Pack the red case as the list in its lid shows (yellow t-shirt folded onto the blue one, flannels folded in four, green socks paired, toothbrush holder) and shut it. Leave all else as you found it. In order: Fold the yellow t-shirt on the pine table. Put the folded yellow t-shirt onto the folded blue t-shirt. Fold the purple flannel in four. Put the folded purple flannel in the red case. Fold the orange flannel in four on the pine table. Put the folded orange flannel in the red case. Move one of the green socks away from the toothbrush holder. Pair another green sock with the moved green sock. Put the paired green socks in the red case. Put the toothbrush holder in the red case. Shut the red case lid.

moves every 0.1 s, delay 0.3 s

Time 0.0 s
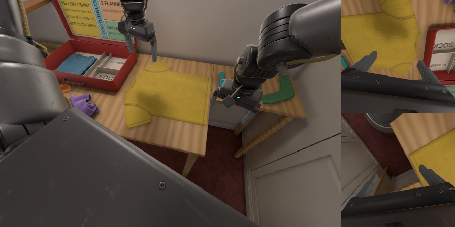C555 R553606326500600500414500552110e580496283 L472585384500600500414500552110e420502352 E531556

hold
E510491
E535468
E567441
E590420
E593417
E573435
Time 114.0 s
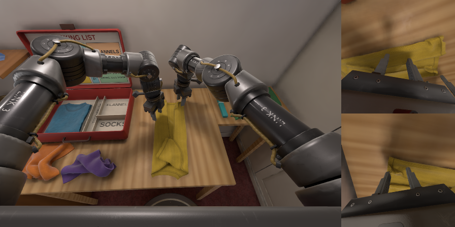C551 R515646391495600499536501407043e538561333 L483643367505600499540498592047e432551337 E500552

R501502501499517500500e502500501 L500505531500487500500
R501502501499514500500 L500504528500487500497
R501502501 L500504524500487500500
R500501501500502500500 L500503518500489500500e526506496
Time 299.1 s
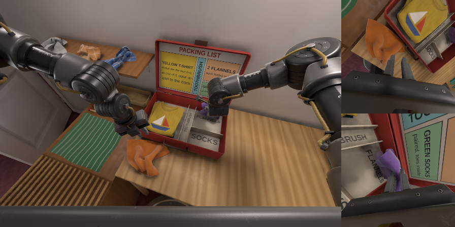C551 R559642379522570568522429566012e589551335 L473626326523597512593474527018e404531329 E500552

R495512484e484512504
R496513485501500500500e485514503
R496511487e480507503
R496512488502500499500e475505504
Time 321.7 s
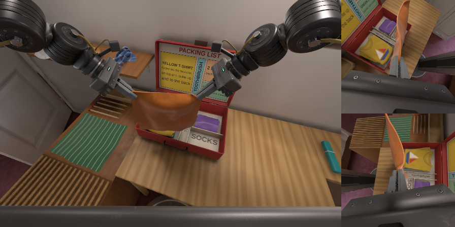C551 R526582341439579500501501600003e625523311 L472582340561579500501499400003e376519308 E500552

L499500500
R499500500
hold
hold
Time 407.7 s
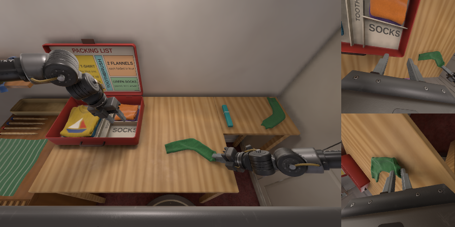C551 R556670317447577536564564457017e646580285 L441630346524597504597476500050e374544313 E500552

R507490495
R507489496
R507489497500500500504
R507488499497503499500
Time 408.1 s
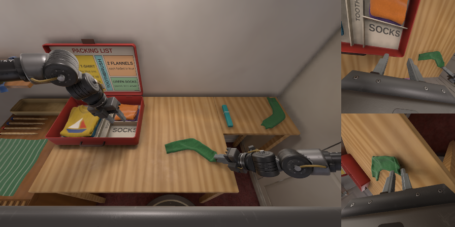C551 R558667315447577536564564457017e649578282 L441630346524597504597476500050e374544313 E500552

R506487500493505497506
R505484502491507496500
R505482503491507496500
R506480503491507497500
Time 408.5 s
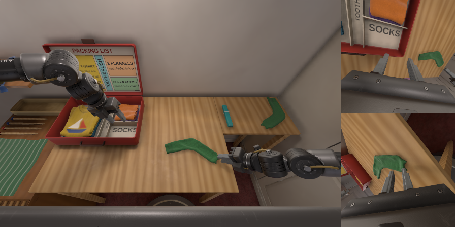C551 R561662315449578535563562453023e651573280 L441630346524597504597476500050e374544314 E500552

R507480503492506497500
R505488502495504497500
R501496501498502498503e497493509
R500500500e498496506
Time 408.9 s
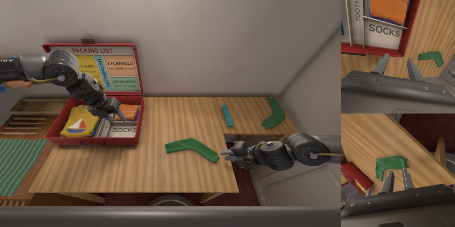C551 R564654315456585530560552440023e651565284 L441630346524597504597476500050e374544313 E500552

hold
hold
hold
R512497506497506499500
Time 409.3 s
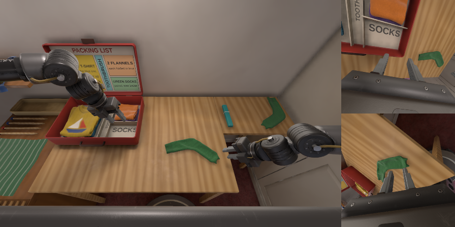C551 R565652316459587528560549437026e650563286 L441629346524597504597476500050e374544313 E500552

R524494513495511498503
R530492516494514498500
R530493516493515498505
R530495516493515498500
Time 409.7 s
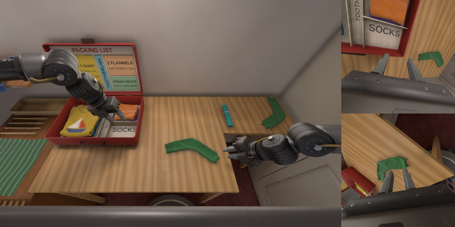C551 R568651318461588528557547432026e651560285 L441629346524597504597476500050e374544313 E500552

R529496516494514497500
R529497516494514497500
R528497516494514497504
R528497516494515498500
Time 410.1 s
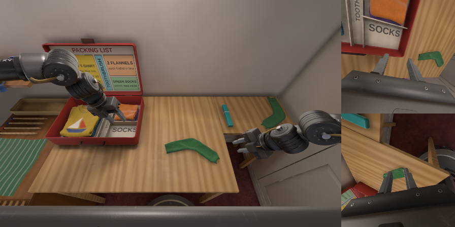C551 R580648324469591527542539418031e652556282 L441629346524597504597476500050e374544313 E500552

R527498516494515498500e498491505
R527499516493515497500
R527499517493514497503
R527499517494514497500
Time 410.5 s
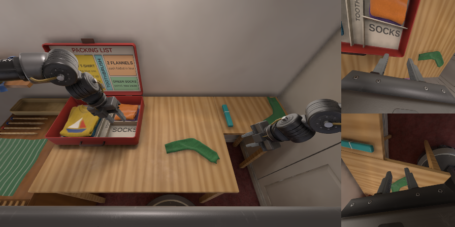C551 R592647331478594525525530408035e652553282 L441629346524597504597476500050e374544313 E500552

R526499516494514497500
R525499516494515497500
R525500516494515498503
R525501516496514498500
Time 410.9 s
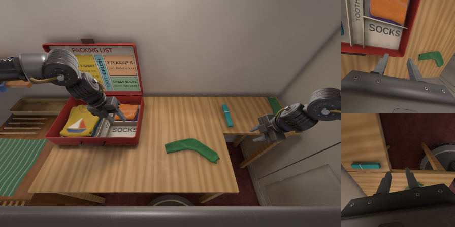C551 R603647338486597520506521402038e651550286 L441629346524597504597476500050e374544313 E500552

R525502516497514498500
R524504516498514498500
R523505516498514499500e493499511
R524507516498515499500
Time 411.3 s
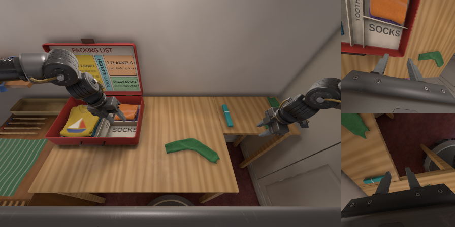C551 R614647345492599515486513402041e649550289 L441629346524597504597476500050e374544313 E500552

R523508517498515498500
R523511516498514498500
R522511517498514499503
R522513516498515499500
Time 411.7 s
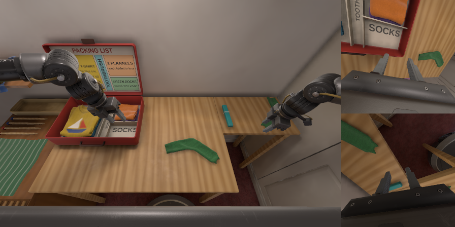C551 R624650352496599512465510407041e646551294 L441630346524597504597476500050e374544313 E500552

R521513517498514498500
R521515516498514498500
R521515516498514498500
R521516517498514498500
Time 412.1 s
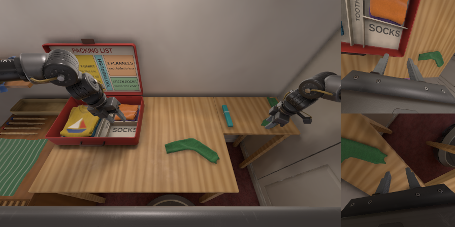C551 R633655359500600509447508416044e641555301 L441630346524597505597476500050e374544313 E500552

R519515516498514499500
R512510510499509499500
hold
hold
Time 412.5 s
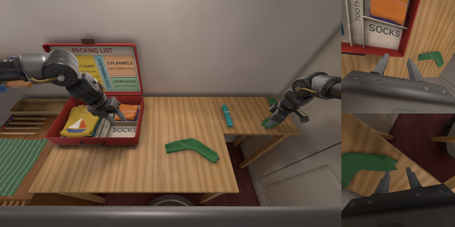C551 R642662366504600505431507428044e632562310 L441630346524597505597476500050e374544313 E500552

hold
hold
hold
R500507501500501500500
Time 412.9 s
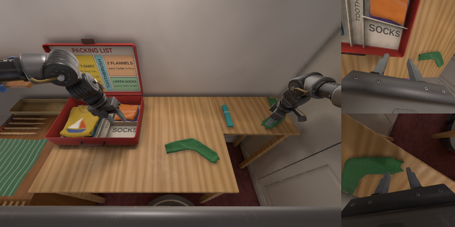C551 R644663367505600504427507432044e631563311 L441630346524597505597476500050e374544313 E500552

R501513501
R501516500500502500500
R500514501
R500512500500502500500
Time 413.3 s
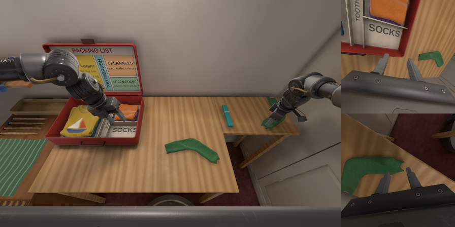C551 R644665367505600504427507432044e630565312 L441630346524597504597476500050e374544313 E500552

R500510500
R500507500
R500506501
R500505500
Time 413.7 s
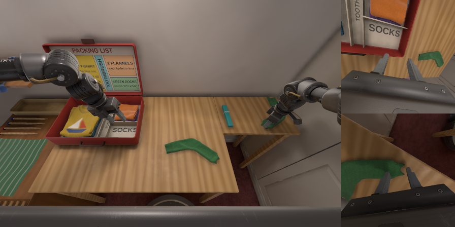C551 R644671368505600504425506434044e627569313 L441630346524597504597476500050e374544313 E500552

R500505500
R501503500
R500502500
hold
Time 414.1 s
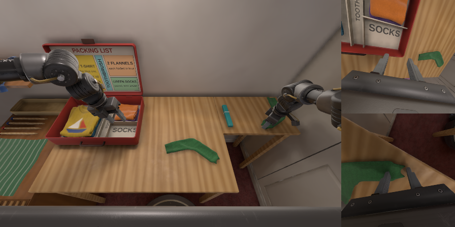C551 R644673368505600504425506434044e626571314 L441630346524597504597476500050e374544313 E500552

R500500500501501500496
R500500500501501499500
R501500501501500499493
R502500502501500499500
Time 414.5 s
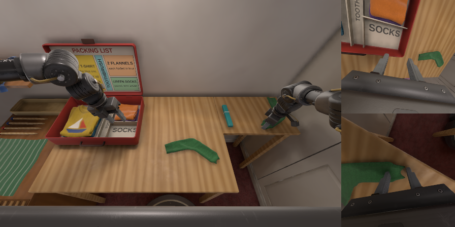C551 R644674368505600504425507434044e626572314 L441630346524597504597476500050e374544313 E500552

R503500502501500498494
R503500502501500498500
R502500502502500498495
R503500502502500498500
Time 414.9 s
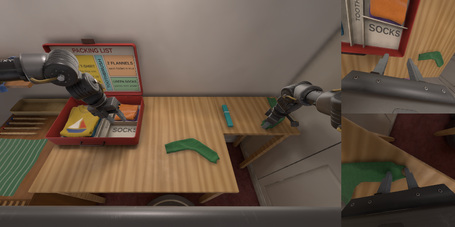C551 R644674368507600506425509435030e627571313 L441630346524597504597476500050e374544313 E500552

R503500502502500498495
R503500502
R502500502501500499495
R502500502500500500500
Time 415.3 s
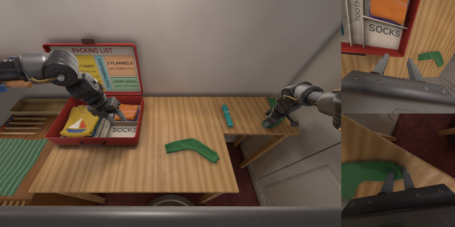C551 R645674369509599508425512435019e628571313 L441630346524597504597476500050e374544314 E500552

R502500502499500501496
R502500502498500503500
R502500502497500504495
R502500501496500504495
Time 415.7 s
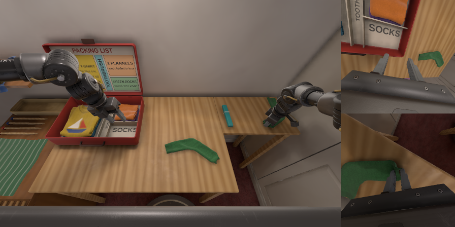C551 R646674370510599509425513435010e626572313 L441630346524597504597476500050e374544313 E500552

R502499501497500503500
R501499502
hold
hold
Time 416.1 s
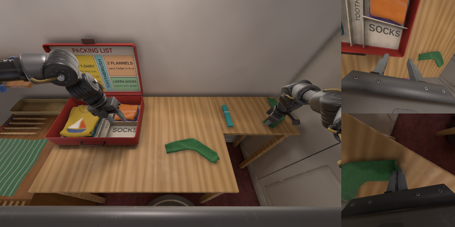C551 R647674371505600504425506435004e620575317 L441630346524597504597476500050e374544313 E500552

hold
hold
hold
hold
R503491502
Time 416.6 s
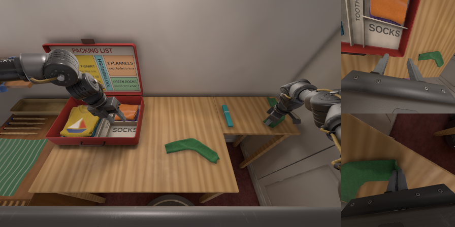C551 R648674371504600504424506435004e619575318 L441630346524597504597476500050e374544313 E500552

R506481504501500500500
R507475506502500499500
R507475505
R506474505501500499500e508477498
R505473505501500500500e509476496
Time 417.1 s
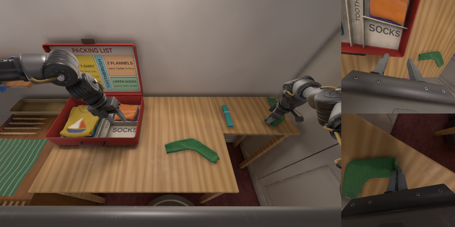C551 R649668372505600505424507435004e622571317 L441630346524597504597476500050e374544313 E500552

R505472504502500500500e510481495
R505471504e506485497
R505469504501499499500e505483497
R503469504501497499500e505481497
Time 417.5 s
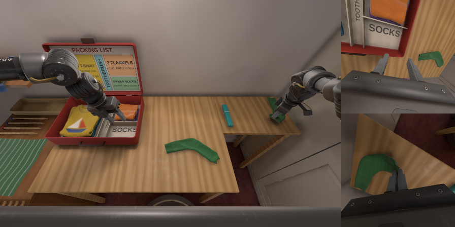C551 R652656375505600507425509435004e625562316 L441629346524597504597476500050e374543313 E500552

R503465505502497499500
R504464505502497499500
R504464504501497499500
R503463504501497499500
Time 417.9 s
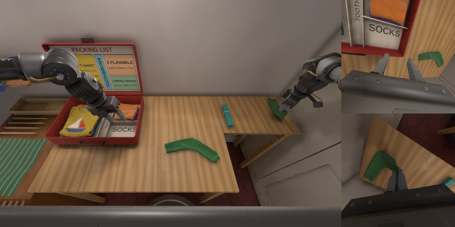C551 R654643377506599510427511433004e628554314 L441629346524597504597476500050e374544313 E500552

R502463503501497499500
R501463501501497499500
R499460499501495499500
R496458497500493500500
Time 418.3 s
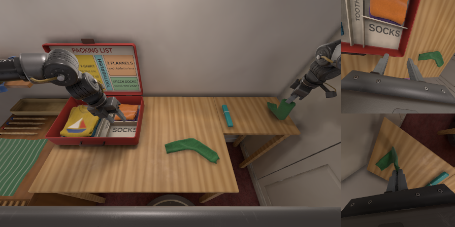C551 R655628378507599512430514430004e629545313 L441629346524597504597476500050e374544313 E500552

R492456496499491501500
R488456495499491501500e499469491
R485457493499492500500
R483460491499492500500
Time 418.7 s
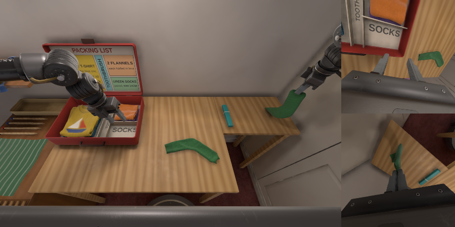C551 R653610378506599513437514424004e630535311 L441629346524597504597476500050e374544314 E500552

R482468491499492500500
R481476491499491501500
R479484492499488501500e503485489
R476489492499486500500e503485488
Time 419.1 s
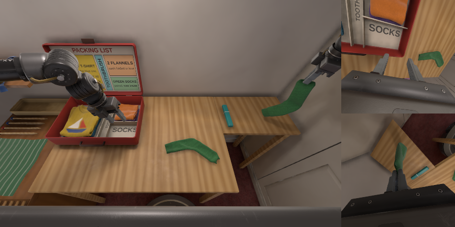C551 R647594374505599513446514417004e631523306 L441629346524597504597476500050e374544314 E500552

R471492490499485500500e504488489
R466492489499485500500e502487490
R462493488499484500500e501487490
R459494488499484500500
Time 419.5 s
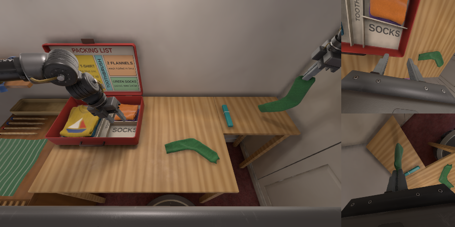C551 R637589371502599513463513408004e632518301 L441629346524597504597476500050e374544313 E500552

R455494487499484500500
R453494487499484500500e494487498
R451495487499485500500e490483500
R449495487498485500500e488485502
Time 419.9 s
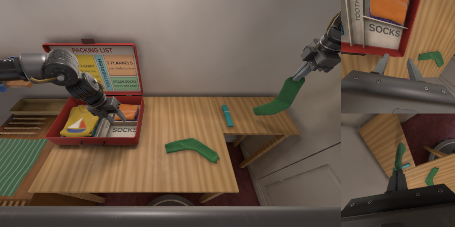C551 R620586366500599512485512402004e632513298 L441629346524597504597476500050e374544313 E500552

R448496487498484500500e487489506
R449497488499484501500e487492507
R449497488499484501500e485492509
R450498487499485500500e483492511
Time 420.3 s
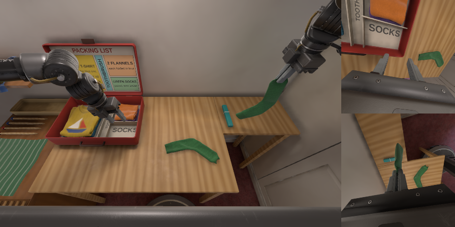C551 R599584360499599510507510401004e628507299 L441629346524597504597476500050e374544314 E500552

R451499488499484500500e481491512
R453499489499484500500
R454500489499484501500
R455501489500485501500
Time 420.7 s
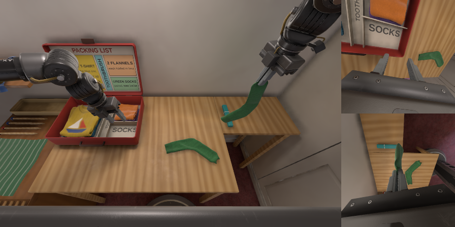C551 R578583355497600508529509405004e621504303 L441629346524597504597476500050e374544313 E500552

R454503489500485501500
R452503489501485502500e475495513
R451504488501484502500e474497513
R451505488501484501500e472501516
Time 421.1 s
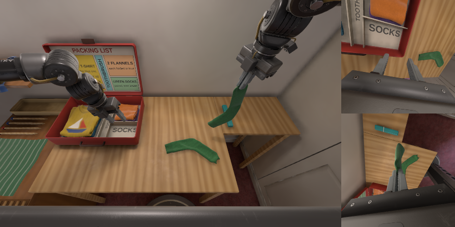C551 R559584350495600507550509414004e611501308 L441630346524597504597476500050e374544313 E500552

R452506488500485501500
R453506490500485501500
R454508490501485502500
R456508490501484502500
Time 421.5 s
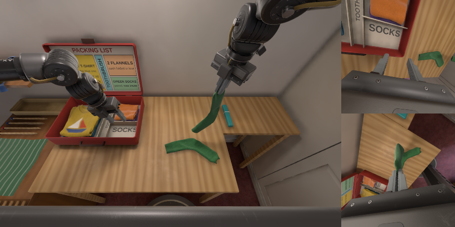C551 R539586345492599507568511427004e599501315 L441629346524597504597476500050e374544313 E500552

R460508491501485501500
R462507493501485501500
R466507494501485501500e472501507
R471507496501485501500e476501505
